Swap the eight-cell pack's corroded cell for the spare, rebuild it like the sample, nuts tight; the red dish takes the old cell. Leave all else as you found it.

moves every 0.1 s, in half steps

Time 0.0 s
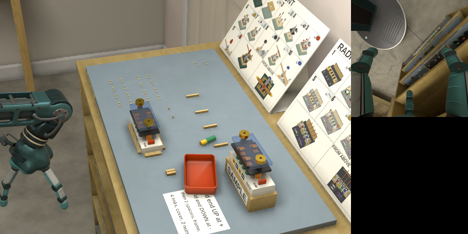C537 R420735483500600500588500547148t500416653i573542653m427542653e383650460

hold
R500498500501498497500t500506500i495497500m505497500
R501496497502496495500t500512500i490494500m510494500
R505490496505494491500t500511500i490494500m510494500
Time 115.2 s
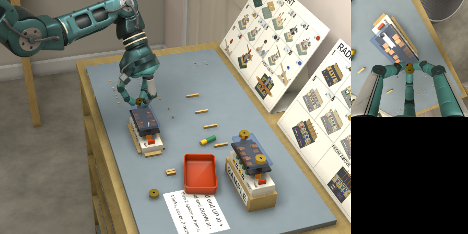C537 R480699532499600501427499568018t500482652i515509652m486508653e419636500

R500500500500390500500
R499500498502390499500
R499500498502392499500
R499500498502394499500
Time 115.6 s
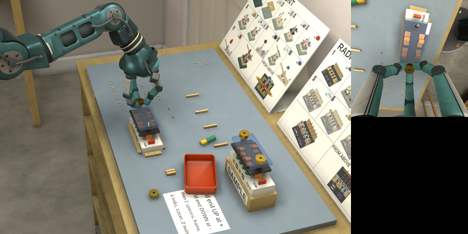C537 R480699532499600499400499494018t500482652i515509652m486508653e411643490

R502500499502418499500
R502500499502460499500
hold
Rt500509496i488493494m512493493
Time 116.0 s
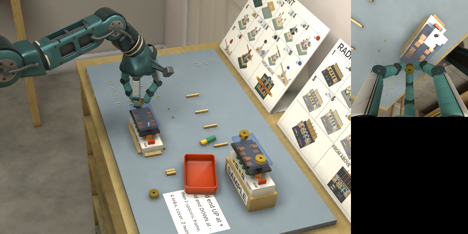C537 R480699532500600500409500458018t500482652i515509652m486508653e410645487

R500498500500500500500t500508497i490494495m510494495
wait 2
Rt500504498i495497497m505497497
R500500500500502500500t500500499i499500500m501500500
R503500501500506500500t500499500i501500500m499500500
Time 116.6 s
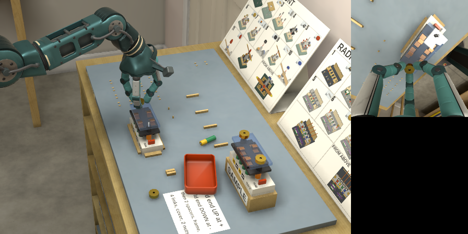C537 R480699532500600500409500459020t500481653i516509653m485509653e410645487

R503500501500516500500t500499500i501501500m499501500
R500500500500552500500t500498500i502501500m498501500
R500500500501588502500t500497500i502501500
R501500502500606500500t500495500i504502500m495503499
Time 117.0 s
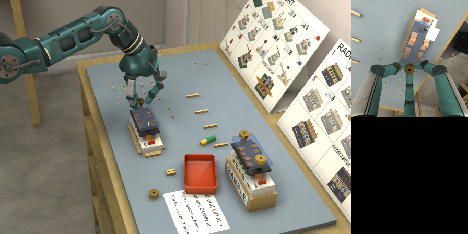C537 R480699532499600500400499494024t500479653i518510653m483510653e411644490

R501500502500610500500t500497500
R501500502500610500500
R501500502498610501500
R501500502498610501500
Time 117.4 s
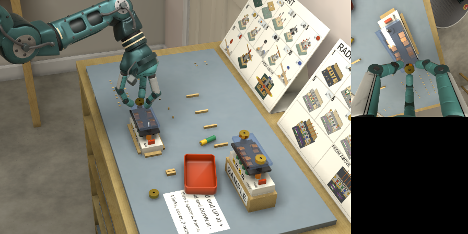C537 R480699532499600501427499569032t500476653i521512653m479512652e419636500

R503500501500610500500
R502500499500604500500
R502500499498596501500
R500500500498568501500
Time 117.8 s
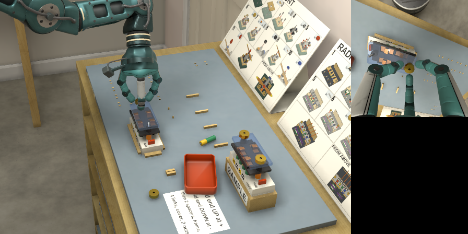C537 R481699532500600501496499600032t500476652i521512653m479512652e431622509

R499500498500530500500
hold
hold
Rt500501500i498499500m501500500
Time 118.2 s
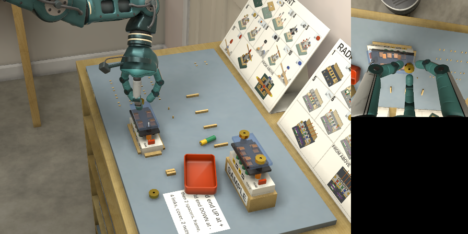C537 R481699532500600501509499600032t500476653i521512653m479512652e434618510

R500500500498496501500t500507500i495497500m506497500
R500500500498492501500t500510500m510494500
R498500501500484500500t500505500i495497500m506496500
R498500501502448499500t500500499i495497500m505497500
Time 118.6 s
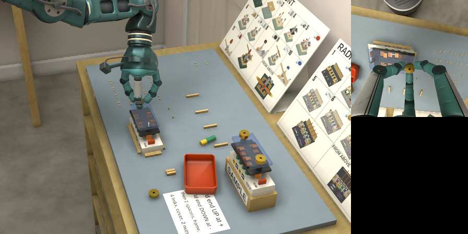C537 R481699532500600500503500600020t500482653i517510653m485509653e433620510

R498500501502412499500t500505498i495497498m503498498
R498500501500394500500t500510496i491495495m508495495
R500502500500388500500t500514494i487492491m513492492
R500500500500390500500i487492492
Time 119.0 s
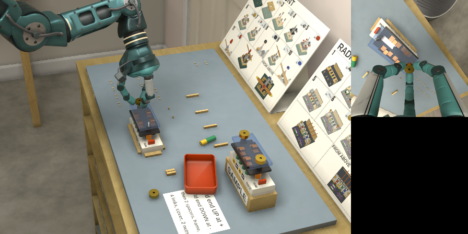C537 R480699532499600501436499577018t500482653i515509653m486508652e421634502

R499500498499390498500
R499500498501390497500i487492493
R499500498502390499500i487492493m512492493
R499500498500390500500
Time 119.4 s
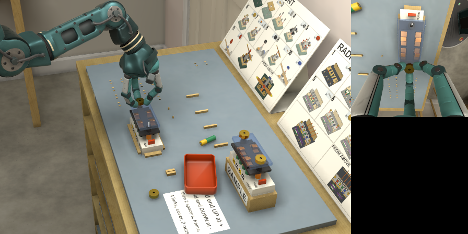C537 R480699532499600500400499506017t500483653i515509652m486508652e412643492

R501500497500398500500
R502498499502436499500
R502498499502476499500
hold
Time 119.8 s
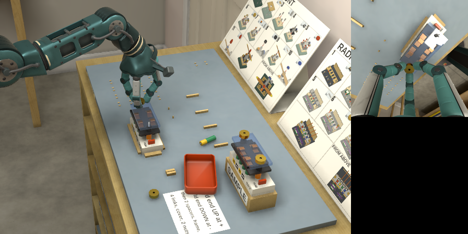C537 R480699532499600500409500458017t500483653i515509652m486508652e410645487

Rt500509497i492494496m508494496
Rt500507497i494495497m506495497
Rt500502499i498498499m502498499
R500500500500502500500t500500499i500500499m500500499
R500500500498506501500t500499500i501501500m499500500
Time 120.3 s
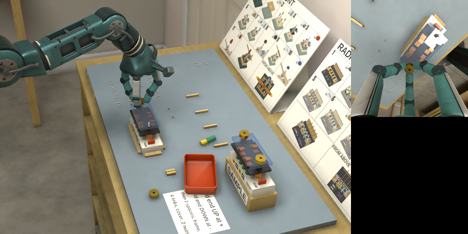C537 R480699532499600500409500458020t500481653i516509653m485509653e410645487

R500500500498516501500t500498500i501501500m499501500
R500500500500552500500t500498500i502501500m498501500
R499500498500590500500t500495500i504503500m495503500
R500500500500606500500
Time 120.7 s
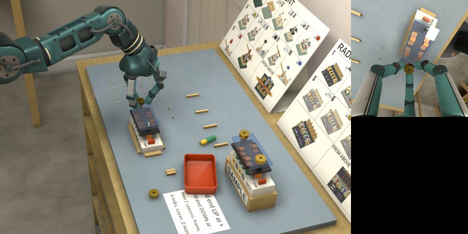C537 R480699532499600500400499494026t500478653i518511653m482510653e411644490

R501500502500610500500
R501500502498610501500
R501500502497610499500
R501500502499610498500
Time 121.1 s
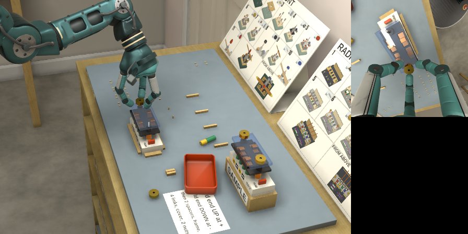C537 R480699532499600501428499569032t500476653i521512653m479512653e418636500

R503500501500608500500
R502500499501606502500
R500500500500600500500
R500500500498566501500
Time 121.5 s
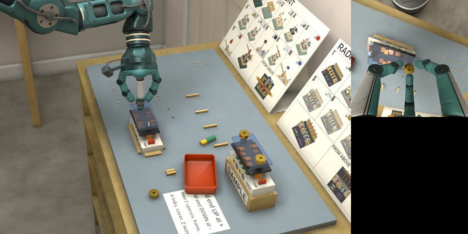C537 R480699532500600501497499600032t500476653i521512653m479512653e431622509

R499500498498526501500
hold
hold
Rt500503500i498499500m502499500
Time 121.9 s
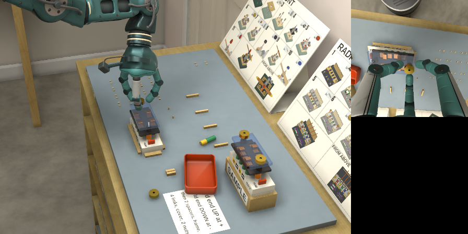C537 R480699532500600500509500600032t500476653i521512653m479512653e434619510

R500500500500498500500t500508500i493496500m507496500
R502500499500494500500t500506500i491495500m509495500
R500500500500482500500t500506500i495497500m505497500
R500500500500448500500t500502499i498499499m502499499
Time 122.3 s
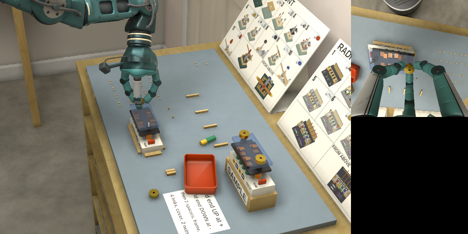C537 R480699532500600500503500600020t500481653i516509654m484509654e432621509

R500500500500412500500t500506497i493496496m506496496
R498500501500394500500t500510495i488493493m512493493
R498500501500390500500t500512494i485491492m514492492
R500500500500390500500i486492492
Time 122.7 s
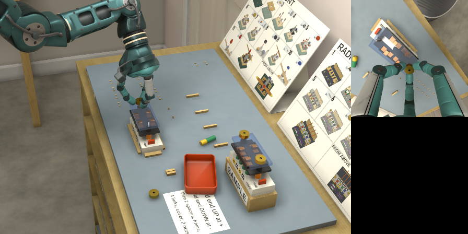C537 R480699532499600500436499577018t500483652i515508652m485509652e420634502

R500500500502390499500i487492493
R497500499502390499500
R497500499500390500500
R498500501500390500500
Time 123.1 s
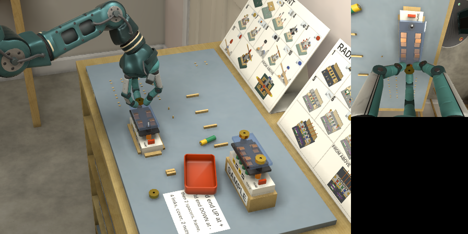C537 R480699532499600500400499506017t500483652i515508652m485509652e412643492

R500500500502398499500
R500498500502436499500
R500498500500476500500
Rt500509496i489493494m512493494
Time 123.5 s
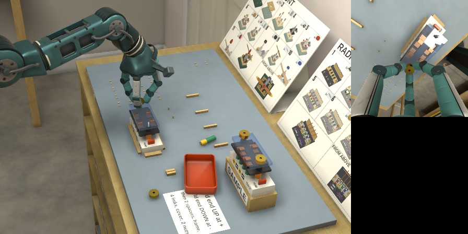C537 R480699532499600499409499458017t500483652i515508652m485509652e410645487

Rt500508497i491495495m510494495
R500498500502500499500
hold
Rt500504499i495497498m505497498
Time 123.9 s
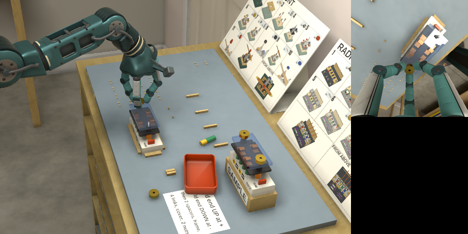C537 R480699532500600500409500458018t500483653i515509652m485509653e410645487

R498500501498502501500t500500499i499500500m501500500
R498500501498504501500t500499500i501500500m499500500
R500500500500508500500t500499500i501501500m499501500
R500500500500532500500t500498499i502501499m498501499
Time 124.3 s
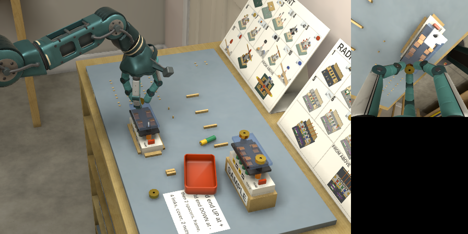C537 R480699532499600500408499461022t500481653i517510653m483510653e410645487

R498500501500572500500t500497499i502501499m498501499
R498500501500600500500t500495500i504502500m496502500
R501500502500608500500
R503500503500610500500
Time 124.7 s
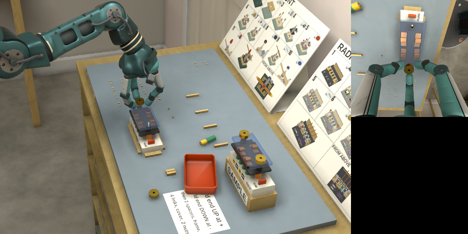C537 R480699532499600501403499524029t500477652i520511652m480511653e413642493

R503500501498610501500
R501500502498610501500
R501498502500610500500
R501498502500608500500
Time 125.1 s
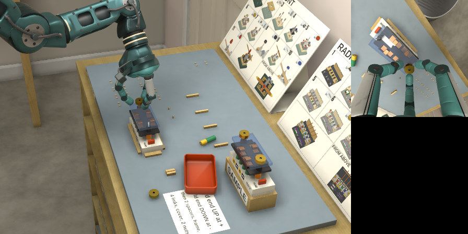C537 R480699532499600501452499587031t500476653i520512653m479512653e423632504

R502498499498604501500
R502500499498584501500
R500500500500546500500
R499500498500514500500
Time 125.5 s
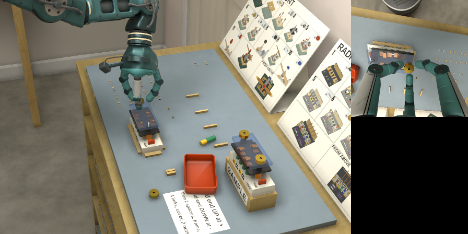C537 R481699532500600501508499600031t500476653i520512653m479512653e434619510

hold
hold
Rt500505500i496498500m504497500
R500500500500498500500t500510500i491495500m505497500
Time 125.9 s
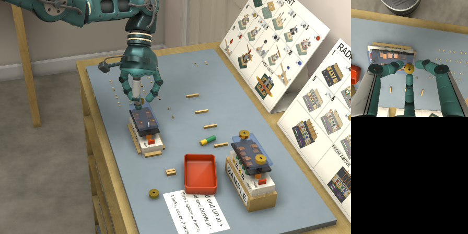C537 R480699532500600501509499600030t500477653i520511653m480512653e434618510

R500500500500494500500t500505500i495497500m505497500
R500500500500482500500t500501500i495497500m505497500
R498502501500448500500t500503499i497498499m502499499
R498502501500412500500t500508497i492496496m506497497
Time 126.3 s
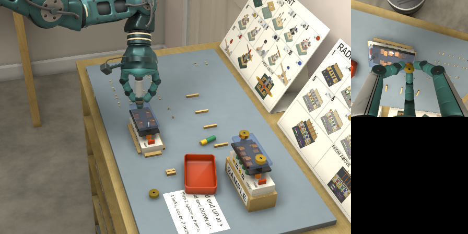C537 R480699532500600501490499600020t500481653i516509654m485509653e430623508

R497502499500394500500t500512495i487493493m510494494
R499500498500390500500t500513494i485491491m513492492
R499500498500390500500
R499500498502390499500
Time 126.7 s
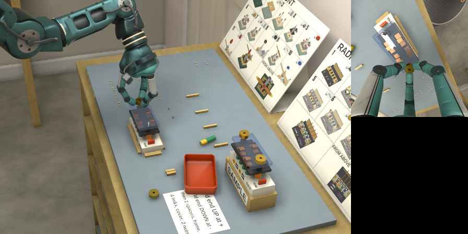C537 R480699532498600500422499562017t500482653i515508653m486508652e418637499

R499500498502390499500m512493494
R499500498502390499500
R499500498502390499500
R501500497502398499500
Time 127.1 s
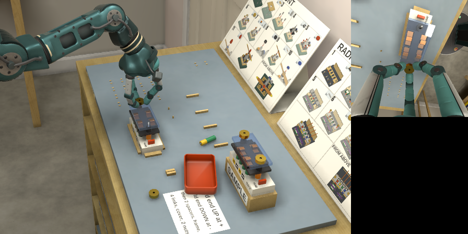C537 R480699532499600499401498486017t500482653i514508653m486508652e411644490

R502500499501434497500
hold
hold
R500500500501500502500t500509496i490493495m508495496
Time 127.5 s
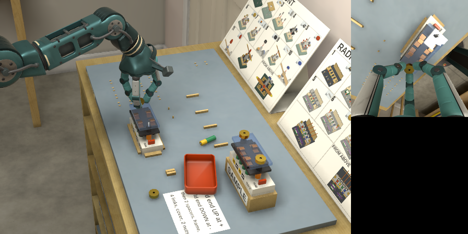C537 R480699532500600499409500458017t500482653i514508653m485508652e410645487

Ri490493495m508495496
Ri490493495m508495496
Rt500507497i492495496m506496497
Rt500502499i497498499m502499499
R500500500500502500500t500499500i501500500m499500500
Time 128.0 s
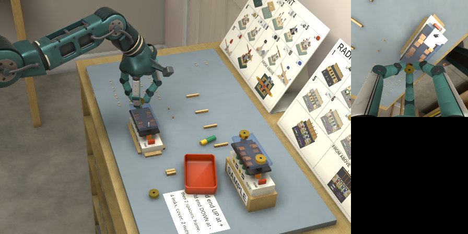C537 R480699532499600499409499458019t500481653i515509653m485509652e410645487

R500500500500506500500t500499500i501501500
R501500502500516500500t500498500i502501500m499501500
R500500500500552500500t500498500m498501500
R500500500500588500500t500495500i505503500m495503500
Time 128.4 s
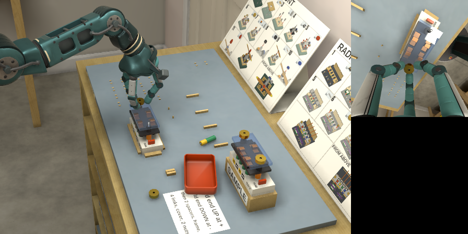C537 R480699531499600500401499484024t500479653i517510653m483510652e410644488

R501500502500606500500
R501500502500610500500i503502499
R503500503500612500500
R503500503500610500500
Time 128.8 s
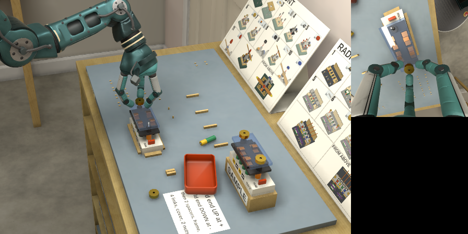C537 R480699532499600501421499561032t500475653i521512652m479512653e416639497

R503500501498610501500t500500499
R500500500498608501500
R500498500500606500500
R500498500500600500500
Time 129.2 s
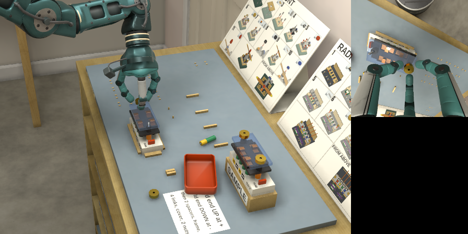C537 R480699532500600501488499599032t500475652i521512652m479512653e428626507

R502498499498566501500
R501500497498526501500
R499500498
hold
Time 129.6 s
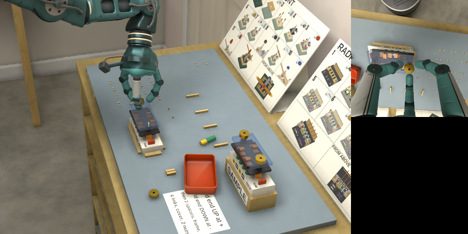C537 R480699532500600500509500600032t500475652i521512652m479512653e434618510

Rt500501500i499499500m502499500
Rt500506500i494497500m507496500
R500502500500498500500t500511500i491495500m509495500
R500502500500494500500t500503499i496498498m504497498
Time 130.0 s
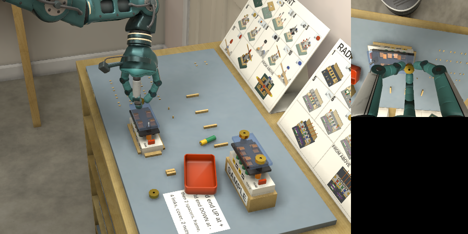C537 R480699532500600500508500600020t500481653i516509653m485509653e434619510

R500500500500488500500t500505498i492495496m508495496
R498500501502456499500t500508495i488493493m511494493
R501500502502418499500t500507497i491494495m509495495
R498498501500396500500i492495496m508496496
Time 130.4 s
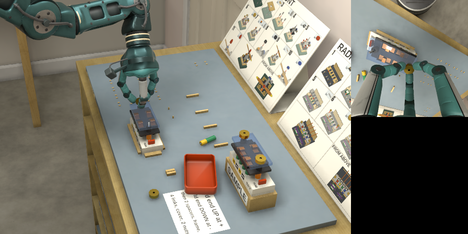C537 R480699532499600501466499594018t500481651i515509651m486508651e427627506

R497498499500390500500t500507497i491495496m508495496
R499500498500390500500t500509496i490494495m510494495
R499498498499390498500i489493494m511494494
R499498498501390497500
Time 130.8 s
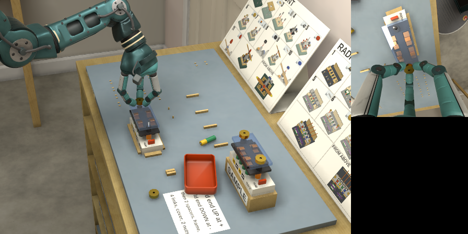C537 R480699532499600500408499539018t500482651i515509651m486508652e416639497

R499500498502390499500
R499498498500390500500
R500498500500394500500
R500498500502428499500
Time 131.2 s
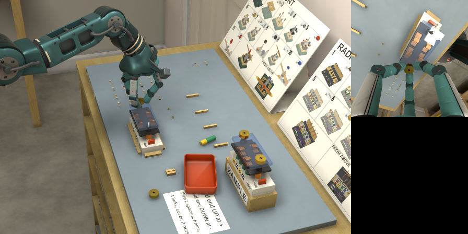C537 R480699532499600499407499464018t500482651i515509651m486508651e410644488

R500498500502470499500
Rt500507496i491494495m509494495
Rt500505498i494495497m506496497
R500498500500500500500i494495497m506496497
Ri493495497m506496497
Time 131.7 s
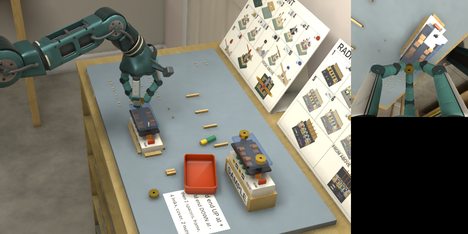C537 R480699532499600500409499458019t500481652i515509652m485508652e410645487

Rt500504499i496497498m504497498
Rt500501500i499499500m501499500
R500500500500504500500t500499500i501500500m499500500
R500500500500508500500t500498499i501501499
R500500500500526500500t500498499i502501499m499501499
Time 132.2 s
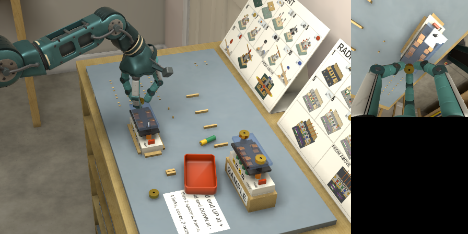C537 R480699532499600500407500463022t500480651i517510652m484509652e410645487

R500500500498564501500t500497500i502501500m498501500
R499500503498594501500t500499500m498501499
R501500502500608500500
R501500502500610500500t500499500i502501500m497501500
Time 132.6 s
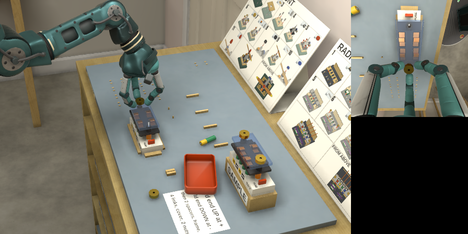C537 R480699532499600501405499531026t500478651i518511652m482510651e412642493

R501500502499610498500t500499501i502501500
R501500502499610498500t500498501i502501500m498501501
R503500501500610500500m498501501
R503498501501608502500
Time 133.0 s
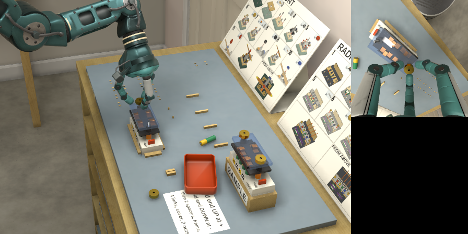C537 R480699532500600501457499590030t500476652i520512652m480512652e422633503

R503498501498604501500
R502500499498592501500
R499498498500554500500
R499500498500518500500
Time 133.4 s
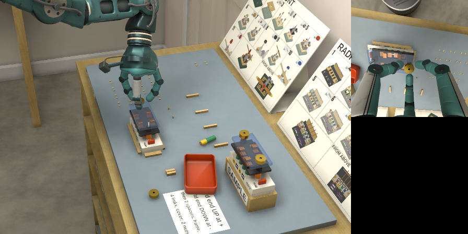C537 R480699532500600501509499600031t500476652i520512652m479512652e433619510

R497500499
hold
hold
Rt500503500i498499500m503498500
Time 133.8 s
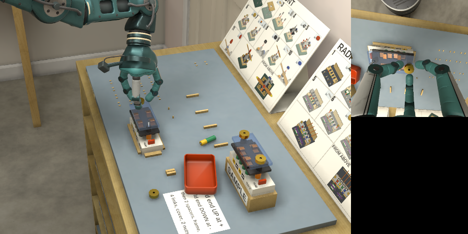C537 R480699532500600501509499600031t500476652i520512652m479512652e433619510

R500502500500498500500t500509500i493496500m508496500
R500500500500494500500t500502500i499500500m502499500
R500500500500484500500t500504498i494497498m506496497
R500500500500448500500t500507496i491495495m509495494
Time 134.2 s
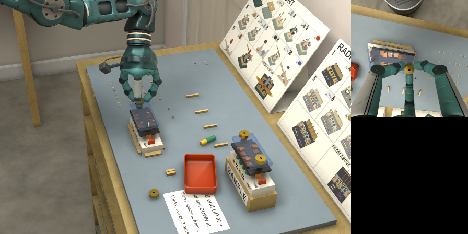C537 R480699532500600501498499600020t500481652i516509651m484509651e432621509

R498500501500410500500t500505498i494497498m506497497
R498500501500394500500t500505498i494496497m506497497
R497500499500390500500t500506498i493496497m507496497
R497500499500390500500t500507497i491495496m508495496
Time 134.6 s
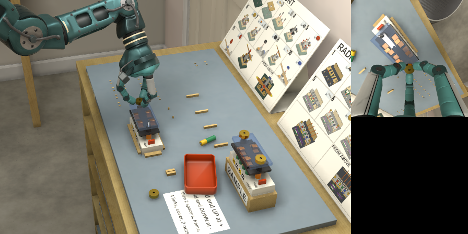C537 R480699532499600500428499570019t500482651i515509651m485509651e420634502

R497500499500390500500t500508497i490494495m510494496
R499500498502390499500t500508496i490494494m510494495
R499500498502390499500
R499500498502390499500
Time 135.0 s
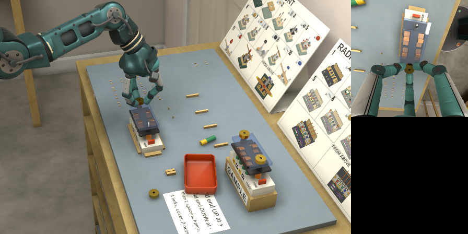C537 R480699532499600499400499496018t500482651i515509651m486508651e412643492

R500500500502398499500
R502498499502436499500
R502498499502476499500
hold
